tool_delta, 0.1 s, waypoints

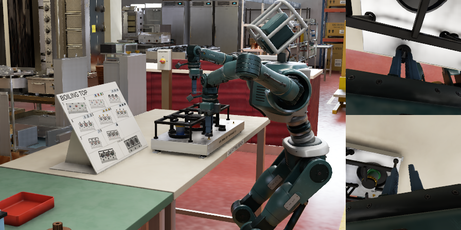R 111 352 2561, 1 100 1, -4 -1 100, 23. L 153 445 2044, 0 100 0, 41 0 91, 10. Base. Camera 1362, 0 18 98, 100 0 0

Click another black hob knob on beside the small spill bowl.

R500500500 L500500500501501501490 B500500500
